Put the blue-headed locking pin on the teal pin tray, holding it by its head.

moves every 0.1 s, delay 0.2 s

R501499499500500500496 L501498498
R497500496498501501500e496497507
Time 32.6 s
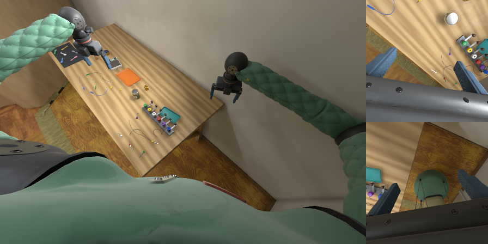C560 R550644368500600500598500478110e653611297 L384625409500600500597500478110e319577300

R488502495496502502486e494491514
R475505495493503503500e485496521
R464509493489504505489e476504524
R455511490486505506500e468511526
R453511489485505506489
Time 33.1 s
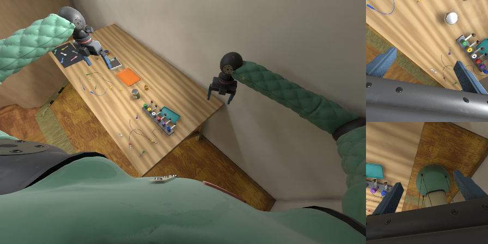C560 R542646367497600492597501475087e650609301 L384625409500600500598500478110e319577301

R450512488485505507500e465511524
R449514488484506507489e466508524
R451514489484506507500e464513520
R450516488484506507490
R451518488484506507500
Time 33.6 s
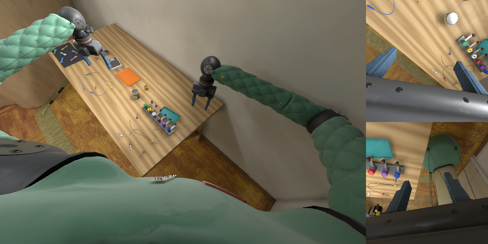C560 R518654361484593466593503465063e635614312 L385625409500600500598500478110e320577300

R452521489485507507490
R454525490485506507500
R458529491486506506494
R463531492487505506500
R470531493490504505497
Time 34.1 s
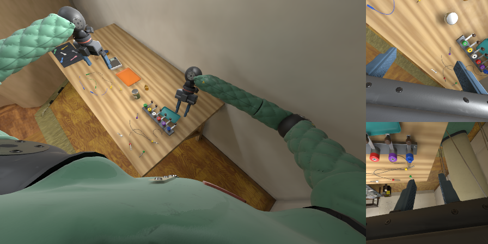C560 R492665356469577444589502454037e616628316 L385625409500600500598500478110e320577300

R477526494492503504500
R485518496495503503500
R491510497497502502500
R497503498
hold
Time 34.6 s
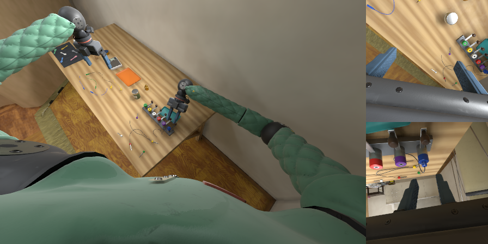C560 R479679354460564435585500448034e602639313 L385625409500600500598500478110e320577300

hold
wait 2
R501498498
R502497498
hold
hold
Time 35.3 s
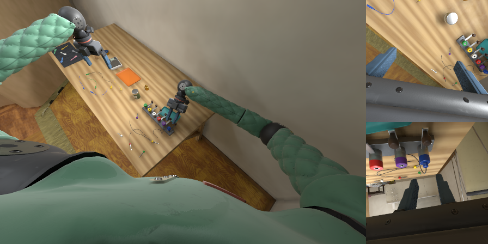C560 R479679354460564435585500448034e602640312 L385625409500600500598500478110e320577300

hold
R498504495
R496510491500500499497
R494515487
R494517487500500500497
R495514490
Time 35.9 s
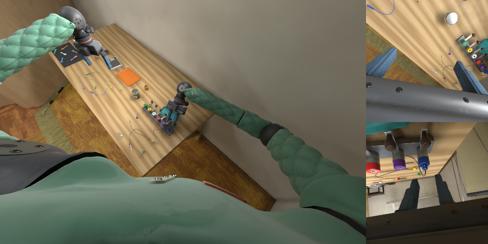C560 R478682351460564434585499448031e601641311 L385625409500600500598500478110e320577300

R497509493
R499504496
hold
hold
R501499499501500500472
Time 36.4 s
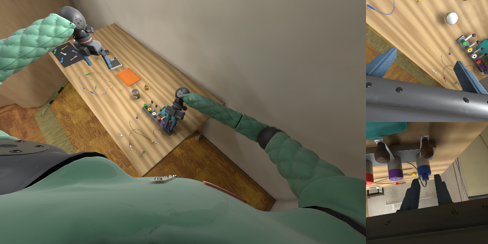C560 R476688348460564434585500448028e600644309 L385625409500600500598500478110e320577300

hold
hold
hold
hold
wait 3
R501489498
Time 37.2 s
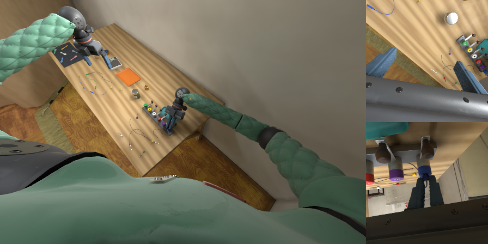C560 R476688348460565435585500448011e600643309 L385625409500600500598500478110e320577300

R500480499
R500471499e497495507
R501469499
R501473500503497500500
R502480501507494501500
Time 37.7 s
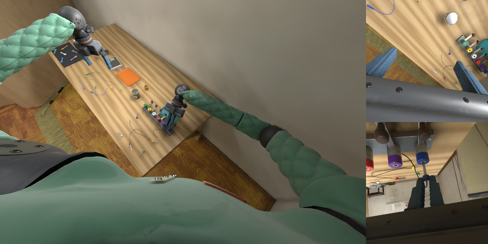C560 R476680348460565435585500448011e601642310 L385625409500600500598500478110e320577300

R503486503511491501500
R505489505514490501500
R505492506515489501500
R505494508516488501500
R505496508515488501500
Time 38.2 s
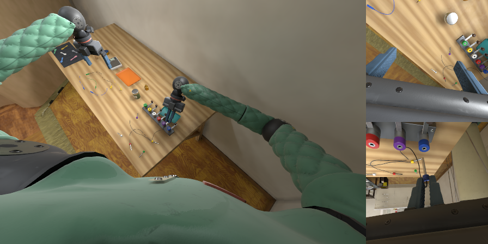C560 R477672350468575442591509461011e603636315 L385625409500600500598500478110e320577300

R506496509515488501500
R506498509515489501500
R506498510516489501500
R506499511516489501500
R506499511515489501500
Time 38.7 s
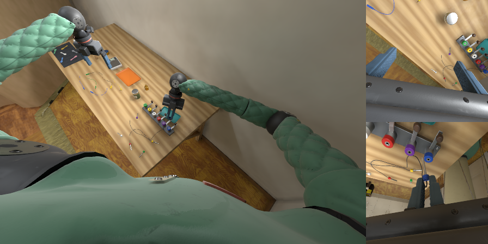C560 R479671355477588459597519485011e605629320 L385625409500600500598500478110e320577300

R506499512515489501500
R506500511515488501500
R505501511516488501500
R505500512516489501500e503493503
R505500511516489501500e504494502
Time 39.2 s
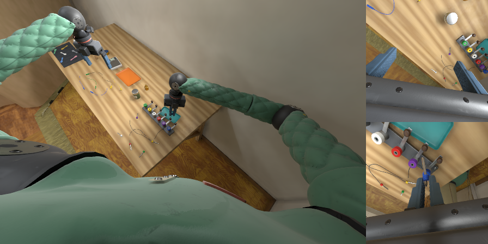C560 R482671362481596480597521511011e609623323 L385625409500600500598500478110e320577300

R506501511515489501500e504494502
R505502512515488501500e505493502
R505502511515488501500e505494501
R505502511516489501500
R505504511515489501500
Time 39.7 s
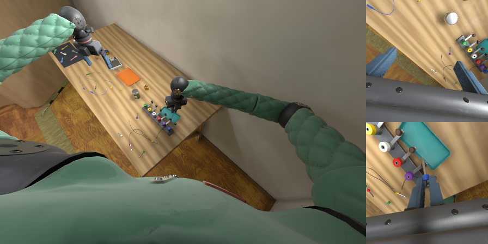C560 R484673369481598503592516536011e613619324 L385625409500600500598500478110e320577300

R504506510515489501500
R503509510515489501500
R502518507514489501500
R502526504513491501500
R501526501508494501500
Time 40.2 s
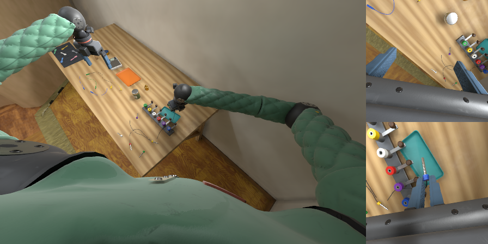C560 R486677375477594525582505557011e618617322 L385625409500600500598500478110e320577300

R500520499504497501500
R500510500
hold
hold
hold
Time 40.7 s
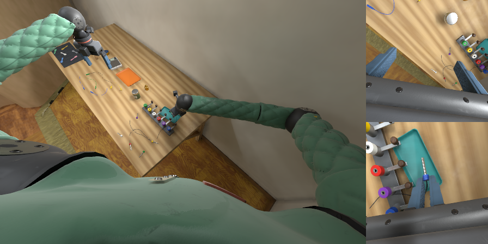C560 R486688376473591533577500564011e620621319 L385625409500600500598500478110e320577300

R501507498e495507498
R501516498e493511496
R501523497
R501523498
R501519498
R501513499
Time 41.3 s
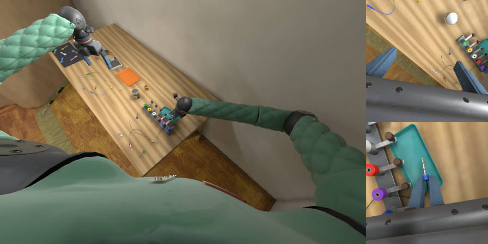C560 R486693376473591533577500564011e619624317 L385625409500600500598500478110e320577300

hold
R501501498
hold
hold
R500498499500500500510
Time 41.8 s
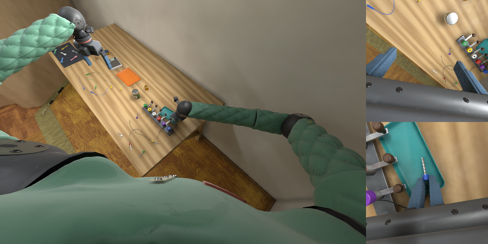C560 R486700375473591533577500563011e618626316 L385625409500600500598500478110e320577300

R500498499500500500508
hold
hold
R501498499
R501492499
